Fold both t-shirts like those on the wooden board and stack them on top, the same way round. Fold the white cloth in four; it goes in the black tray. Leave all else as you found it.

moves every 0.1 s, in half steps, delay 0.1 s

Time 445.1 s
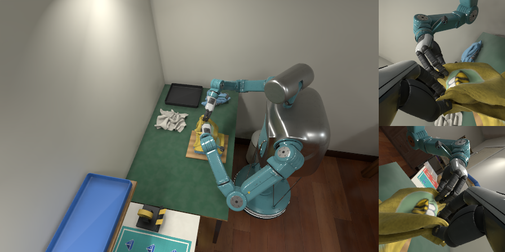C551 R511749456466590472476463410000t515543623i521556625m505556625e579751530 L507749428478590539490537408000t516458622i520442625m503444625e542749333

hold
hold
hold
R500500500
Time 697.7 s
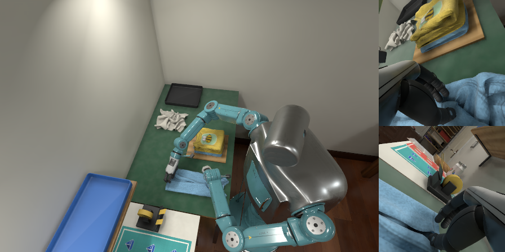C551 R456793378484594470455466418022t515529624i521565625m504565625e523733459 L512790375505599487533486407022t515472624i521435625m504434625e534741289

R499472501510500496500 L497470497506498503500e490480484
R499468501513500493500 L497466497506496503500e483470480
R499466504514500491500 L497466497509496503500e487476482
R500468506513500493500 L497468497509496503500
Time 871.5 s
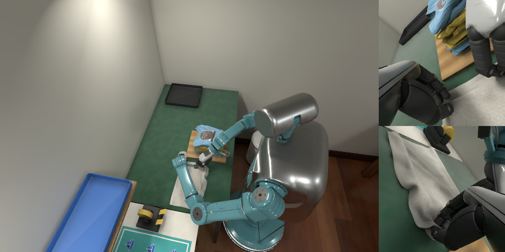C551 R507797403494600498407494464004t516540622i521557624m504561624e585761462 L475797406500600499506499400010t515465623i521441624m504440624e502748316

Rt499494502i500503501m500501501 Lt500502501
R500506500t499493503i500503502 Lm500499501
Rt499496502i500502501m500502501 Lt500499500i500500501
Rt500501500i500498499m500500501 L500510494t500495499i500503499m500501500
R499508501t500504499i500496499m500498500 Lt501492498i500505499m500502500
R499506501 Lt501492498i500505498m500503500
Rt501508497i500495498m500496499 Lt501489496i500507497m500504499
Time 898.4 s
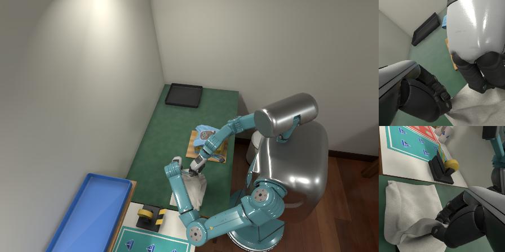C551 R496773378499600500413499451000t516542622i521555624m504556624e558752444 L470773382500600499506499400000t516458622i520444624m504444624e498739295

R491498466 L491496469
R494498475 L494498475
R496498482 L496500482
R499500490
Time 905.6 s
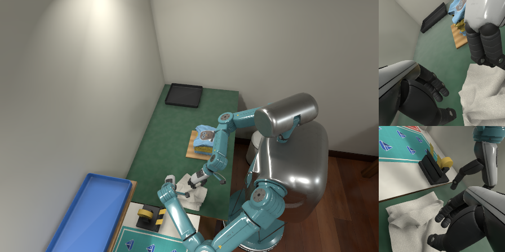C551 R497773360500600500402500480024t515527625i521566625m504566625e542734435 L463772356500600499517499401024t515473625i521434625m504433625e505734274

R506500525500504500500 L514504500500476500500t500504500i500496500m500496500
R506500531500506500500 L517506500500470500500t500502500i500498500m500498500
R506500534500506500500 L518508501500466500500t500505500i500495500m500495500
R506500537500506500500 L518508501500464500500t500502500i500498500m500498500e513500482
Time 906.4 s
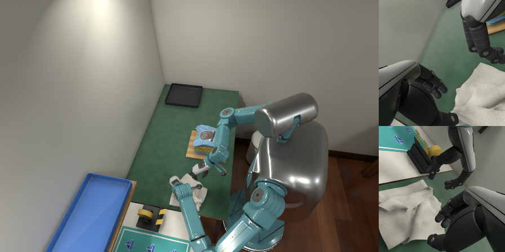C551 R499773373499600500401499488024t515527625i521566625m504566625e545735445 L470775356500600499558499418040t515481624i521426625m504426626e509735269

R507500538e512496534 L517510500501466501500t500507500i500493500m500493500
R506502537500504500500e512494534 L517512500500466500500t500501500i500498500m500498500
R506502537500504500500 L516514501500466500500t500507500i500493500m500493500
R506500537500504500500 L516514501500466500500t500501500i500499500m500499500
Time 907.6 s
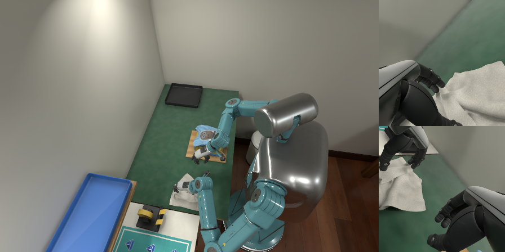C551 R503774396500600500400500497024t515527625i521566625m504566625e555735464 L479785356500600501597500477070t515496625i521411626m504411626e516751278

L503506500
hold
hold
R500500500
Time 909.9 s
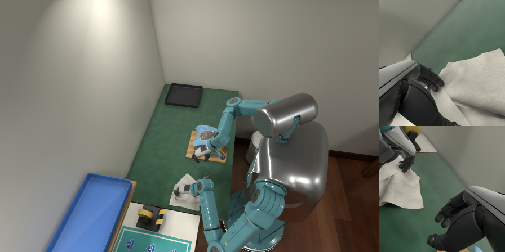C551 R503774398500600500400500497024t515527625i521566625m504566625e556735466 L480794355500600499598500482077t515499625i521407626m504407626e519754279

L497502480501500499500
L497502480t500501500
L497500480
L496500482t500501500i500498500m500498500
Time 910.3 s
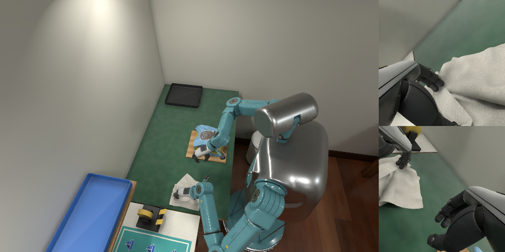C551 R503774398500600500400500497024t515527625i521566625m504566625e556735466 L479794351500600500598500482077t515499625i521407626m504407626e520752274

L497502480
L497502480t500502500
L498502482
L498504479i500498500m500498500
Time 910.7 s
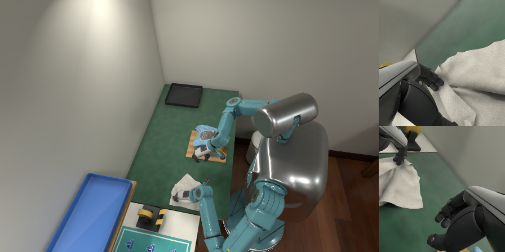C551 R503774398500600500400500497024t515527625i521566625m504566625e556735466 L479794347500600500598500482080t515501625i521405626m504405626e521749271

L500504480
L500502480t500502500i500497500m500497500
L498502482
L498502482t500503500i500498500m500497500
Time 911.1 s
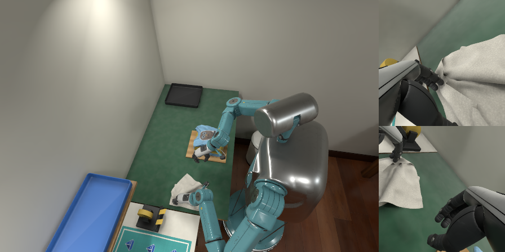C551 R503774398500600500400500497024t515527625i521566625m504566625e556735466 L478795343500600500598500482084t515503625i522403626m504403626e522747267

L500502480
L500500480t501503500i499498500m500497500
L500500480
L500502483i500498500
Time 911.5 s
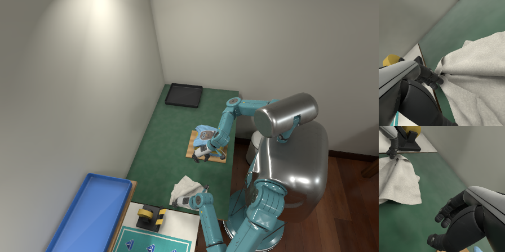C551 R503774398500600500400500497024t515527625i521566625m504566625e556735466 L478795339500600500598500482091t515506625i522401626m504400626e523744263

L500502489i500499500
L500500492
L500500494
hold
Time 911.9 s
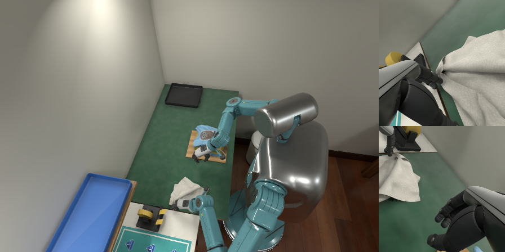C551 R503774398500600500400500497024t515527625i521566625m504566625e556735466 L478795336500600500598500482093t515508624i521399626m504399626e524742261

hold
hold
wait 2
L499482499
L499464496t500498500i500502500m500502500
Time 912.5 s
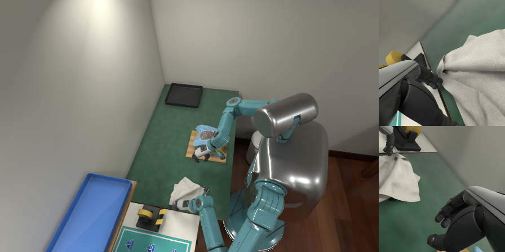C551 R503774398500600500400500497024t515527625i521566625m504566625e556735466 L478795336500600500598500482093t515507625i521399626m504399626e524742260

L500454497500508500500t500498501m500500499
L501454501500518500500t500493502i500504501m500502500
L501456504500526500500t499497500i500503500m500503500
L501458507500530500500i500501500m500501500
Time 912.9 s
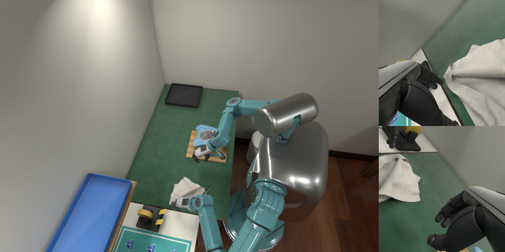C551 R503774398500600500400500497024t515527625i521566625m504566625e556735466 L478786335500600500596500473087t516503625i521402626m504400625e522737258

L504464510500530500500t500495500i500503500m500502500
L507470516500530500500t500500499i500501499m500504500
L509478517500528500500t500499499i500503499m500505500
L506486517500524500500t500499499i500502499m500505500
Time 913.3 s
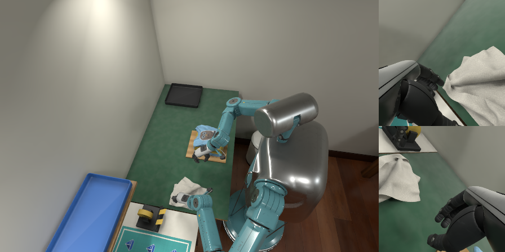C551 R503774398500600500400500497024t515527625i521566625m504566625e556735466 L479779338500600500588500453080t515500625i521405626m504404625e520730255

L507492516501518499500t500497500i500505500m500505500
L504496513501514499500t500498500i500502500m500501500
L503498506t500493501i500506501m500502500
Lt500498500i500502500m500502500
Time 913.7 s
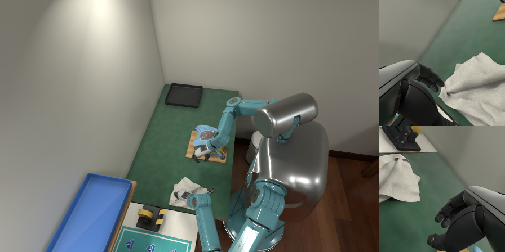C551 R503774398500600500400500497024t515527625i521566625m504566625e556735466 L480777341500600500582500443074t515498624i521409625m504409625e519729255

L501502501t500497500i500503500m500502500
Lt500492500i500506500m500504500
Lt500501500i500499500m500501500
L501500501500496500500i500497500m500499500
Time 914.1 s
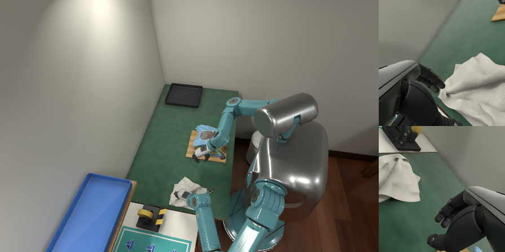C551 R503774398500600500400500497024t515527625i521566625m504566625e556735466 L481777341500600500582500442063t515492625i521415626m504412625e519729256

L504500504500490500500
L506502508500482500500t500504500i500496500m500497500
L506504511500476500500e492530523
L507506513499470501500t500504500i500497500m500497500
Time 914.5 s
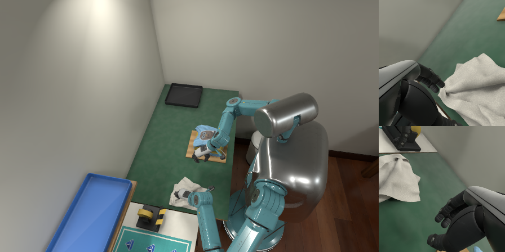C551 R503774398500600500400500497024t515527625i521566625m504566625e556735466 L482778342500600500587500450072t515497625i521409626m504409625e519732257

L509510511500470503500
L507514510501470501500t500503500i500497500m500497500
L506516508500470500500
L506520508500468500500t500503500i500497500m500497500
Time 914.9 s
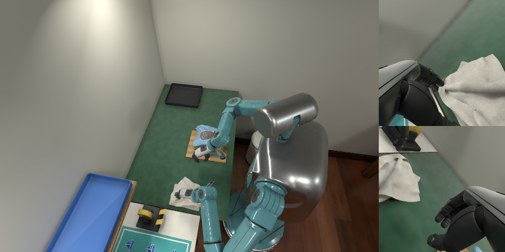C551 R503774398500600500400500497024t515527625i521566625m504566625e556735466 L483780344499600501595501470079t515500625i521406626m504406625e518740263

L504524507499468501500
L504526504499470501500t500503500i500497500m500497500
L503528503500470500500
L500532503500474500500m500498500
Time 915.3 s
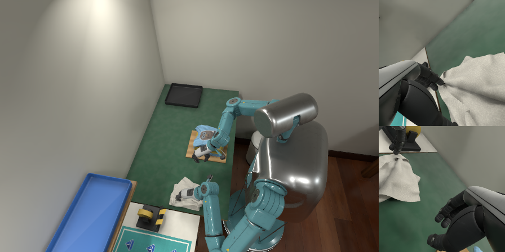C551 R503774398500600500400500497024t515527625i521566625m504566625e556735466 L484785346499600500600501492085t515504625i521403626m504403625e519749271

L500538503500482500500
L501540501
L501538499500496500500
L500528500
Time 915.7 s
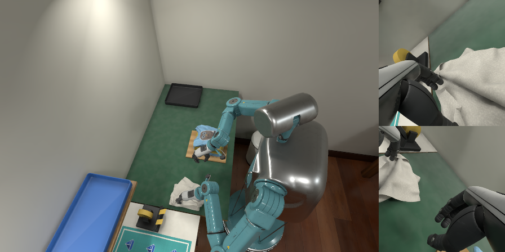C551 R503774398500600500400500497024t515527625i521566625m504566625e556735466 L484793346499600500600501504087t515504625i521402626m504402625e522754275

hold
hold
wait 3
L500502500
L500504500
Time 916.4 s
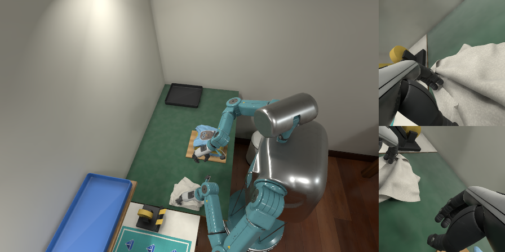C551 R503774398500600500400500497024t515527625i521566625m504566625e556735466 L484795346499600500600501504087t515504625i521402626m504402625e523755275

L500506500
L500504500
L500504500
L500504500
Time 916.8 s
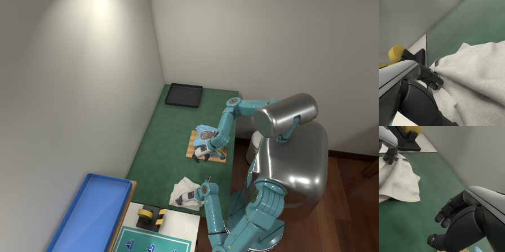C551 R503774398500600500400500497024t515527625i521566625m504566625e556735466 L484796346499600500600501504087t515504625i521402626m504402625e523755275

L500504500
L500504500
hold
Lt501500499
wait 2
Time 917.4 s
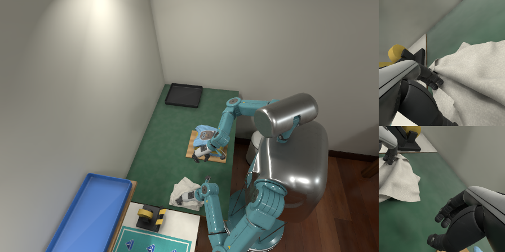C551 R503774398500600500400500497024t515527625i521566625m504566625e556735466 L484796346499600500600501505087t515505625i521402626m504402625e524755275

hold
L500502497503502500500t501500500i500499500m501499500
L500502492507502499500
L500504486510502499500t500501501i500499500m501498500
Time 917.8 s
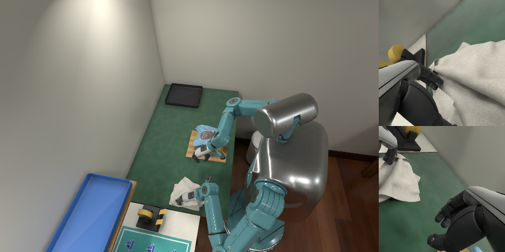C551 R503774398500600500400500497024t515527625i521566625m504566625e556735466 L484796346499600501600501504088t515505624i521402626m504402625e524755274

L503504483510500499500
L503504483510500499500t499501501i500499500m499497500
L500504483508500497500t499501500
L500504483504500499500t499502500i500499500m498498500
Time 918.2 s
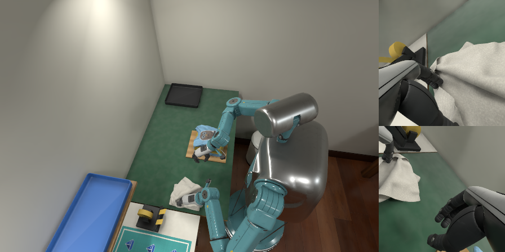C551 R503774398500600500400500497024t515527625i521566625m504566625e556735466 L484796343499600508600501503091t516506625i521400626m506400625e526752268

L501504484
L501504484i500499500m498498500
L503504486501502499500
L503504486t498502499i500499500
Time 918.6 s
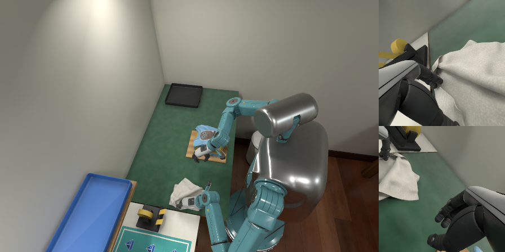C551 R503774398500600500400500497024t515527625i521566625m504566625e556735466 L484797341499599510600500503094t516508624i521399625m504398625e527749265

L501504484
L501504484t498502499i500499500m499499500
L501504484
L501504484t498502500i500499500m499498501
